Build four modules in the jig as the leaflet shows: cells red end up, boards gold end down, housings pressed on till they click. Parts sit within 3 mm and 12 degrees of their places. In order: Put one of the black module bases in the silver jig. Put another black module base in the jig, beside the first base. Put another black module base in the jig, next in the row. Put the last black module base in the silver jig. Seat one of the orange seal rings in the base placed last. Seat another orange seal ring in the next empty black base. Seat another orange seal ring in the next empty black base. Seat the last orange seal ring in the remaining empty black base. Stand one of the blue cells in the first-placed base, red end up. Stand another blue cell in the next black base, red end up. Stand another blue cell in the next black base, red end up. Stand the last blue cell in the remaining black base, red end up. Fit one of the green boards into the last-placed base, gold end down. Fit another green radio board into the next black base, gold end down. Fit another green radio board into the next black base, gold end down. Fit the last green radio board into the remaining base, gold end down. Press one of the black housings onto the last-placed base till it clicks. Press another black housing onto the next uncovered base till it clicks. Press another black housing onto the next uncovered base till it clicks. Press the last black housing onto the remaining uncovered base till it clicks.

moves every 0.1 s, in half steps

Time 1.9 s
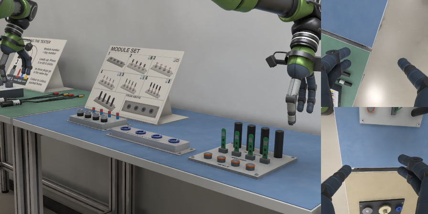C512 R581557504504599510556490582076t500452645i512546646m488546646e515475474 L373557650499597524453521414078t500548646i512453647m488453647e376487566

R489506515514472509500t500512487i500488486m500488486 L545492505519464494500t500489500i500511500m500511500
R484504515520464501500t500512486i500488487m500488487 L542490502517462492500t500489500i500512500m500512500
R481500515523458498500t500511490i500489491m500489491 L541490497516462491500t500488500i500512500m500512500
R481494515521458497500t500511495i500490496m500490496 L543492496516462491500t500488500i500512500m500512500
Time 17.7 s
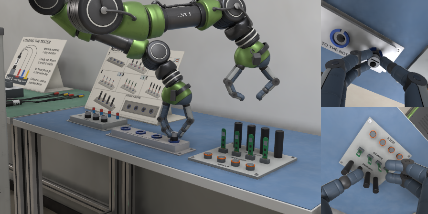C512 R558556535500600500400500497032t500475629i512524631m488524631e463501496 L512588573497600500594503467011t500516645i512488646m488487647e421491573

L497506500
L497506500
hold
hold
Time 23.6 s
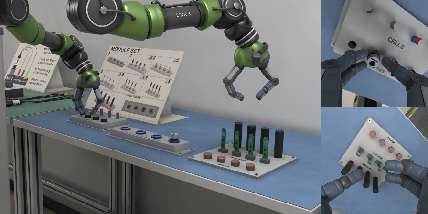C512 R558556535500600500400500497032t500475629i512524631m488524631e463501496 L436589652500600500595500469022t500520645i512481647m488481647e386500585

Lt500495500i500505500m500505500
Lt500495500i500505500m500505500
Lt500495500i500505500m500505500
Lt500495500i500505500m500505500
Lt500498499i500502499m500502499
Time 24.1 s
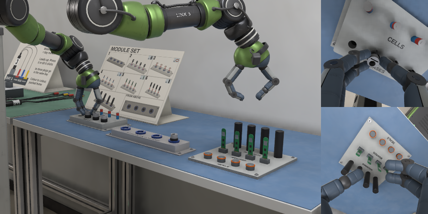C512 R558556535500600500400500497032t500475629i512524631m488524631e463501496 L436589652500600500595500469013t500516646i512486647m488485647e386500585

Lt500495498i500504498m500504498
Lt500492496i500506497m500506497
hold
hold
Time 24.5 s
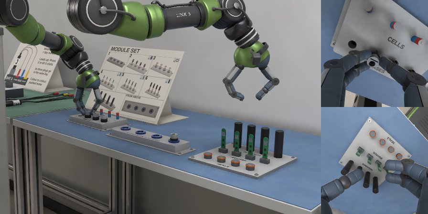C512 R558556535500600500400500497032t500475629i512524631m488524631e463501496 L436589652500600499595500469011t500515645i512486646m488486646e386500585

Lm500506498
Li500506498
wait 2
L499490499
L499478499
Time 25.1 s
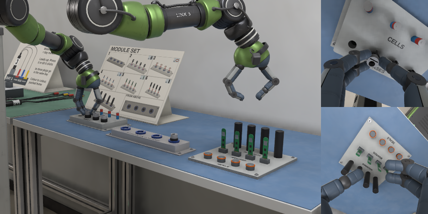C512 R558556535500600500400500497032t500475629i512524631m488524631e463501496 L436589652500600499595500469011t500514645i512486646m488486646e386500585

L499462499
L501450496
L513446484
L527448467
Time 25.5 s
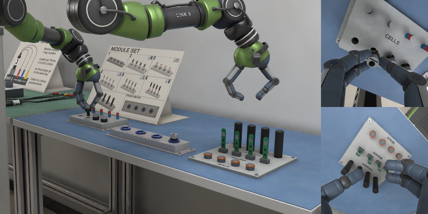C512 R558556535500600500400500497032t500475629i512524631m488524631e463501496 L437582651500600500595500469011t500514645i512486646m488486646e385500582

L550460445
L569474425
L583488411
L589498402500500500500
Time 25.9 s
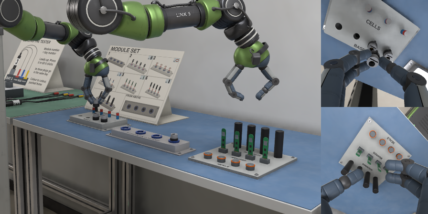C512 R558556535500600500400500497032t500475629i512524631m488524631e463501496 L447577641499600500595501469011t500514645i512486646m488486646e384501576

L591502401
L591504401500502500500
L591504401500502500500
L591504401
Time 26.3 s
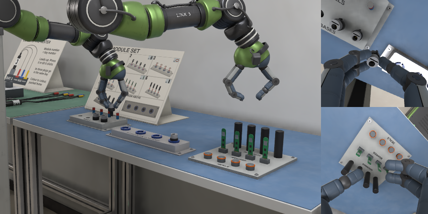C512 R558556535500600500400500497032t500475629i512524631m488524631e463501496 L462578625498600500595502469011t500514645i512486646m488486646e384501574

L591504401500500503500
L591504401
L591504401
L591504401500500500500
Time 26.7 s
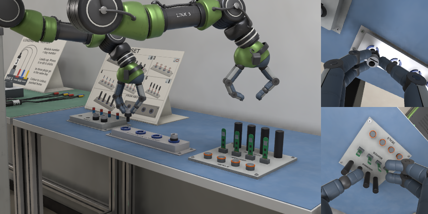C512 R558556535500600500400500497032t500475629i512524631m488524631e463501496 L477579608496600501595504469011t500514645i512486646m488486646e389501575

L591504401
L589502402500502500500
L582506410
L571508424
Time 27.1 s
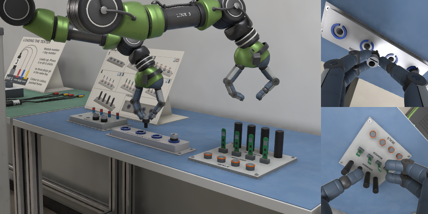C512 R558556535500600500400500497032t500475629i512524631m488524631e463501496 L493580592495600501595505468011t500514645i512486646m488486646e398499575

L550514445500500500500
L528516466
L511512483
hold
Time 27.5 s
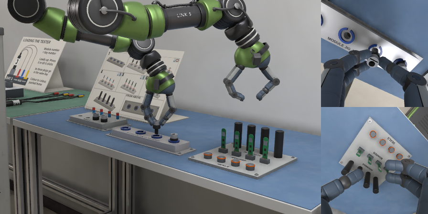C512 R558556535500600500400500497032t500475629i512524631m488524631e463501496 L499582585495600501595506468011t500514645i512486646m488486646e405497574

L499500499499500499500
hold
hold
hold
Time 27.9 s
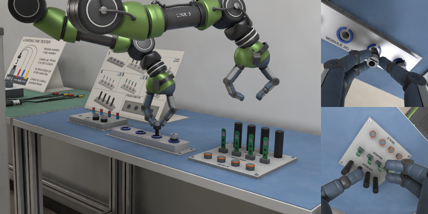C512 R558556535500600500400500497032t500475629i512524631m488524631e463501496 L500582585495600501595505468011t500514645i512486646m488486646e405497574

hold
L497500500
L497504500
L497508500t500494499m500507498
L497512500
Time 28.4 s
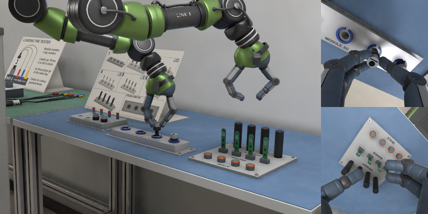C512 R558556535500600500400500497032t500475629i512524631m488524631e463501496 L500584585495600501595505468012t500515645i512486646m488486646e406497575

L497512500
L497512500
L497512500
L499514499
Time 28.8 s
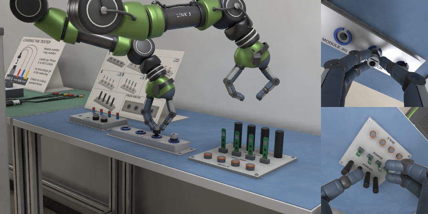C512 R558556535500600500400500497032t500475629i512524631m488524631e463501496 L499586585495600501595505468012t500515646i512487646m488486647e406497575

L499514499
L499512499
hold
L497504500
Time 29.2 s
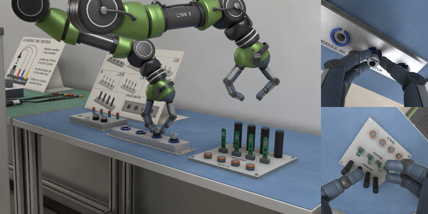C512 R558556535500600500400500497032t500475629i512524631m488524631e463501496 L500588585495600501595505468012t500515646i512487646m488486647e408497575

L497504500
L497506500
L497508500
hold
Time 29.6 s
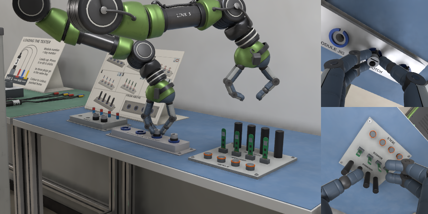C512 R558556535500600500400500497032t500475629i512524631m488524631e463501496 L500589585495600501595505468011t500515646i512487646m488486647e408496575

hold
hold
Lt500494497i500505498m500505498
Lt500497499i500502499m500502499
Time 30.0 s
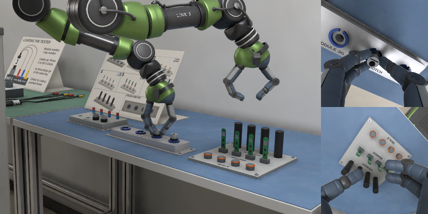C512 R558556535500600500400500497032t500475629i512524631m488524631e463501496 L500589585495600501595505468011t500515645i512486646m488486647e408496575

Lt500501500i500499500m500499500
Lt500502500i500498500m500498500
Lt500504500i500497500m500497500
Lt500504500i500496500m500496500
Lt500506500i500494500m500494500
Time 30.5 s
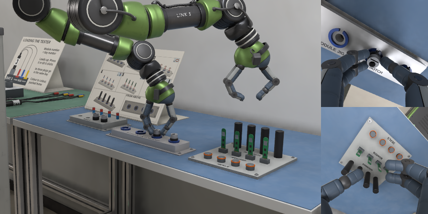C512 R558556535500600500400500497032t500475629i512524631m488524631e463501496 L499589585495600501595505468020t500519646i512483647m488482647e408496575

Lt500504500i500496500m500496500
hold
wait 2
L497494500
L497488500
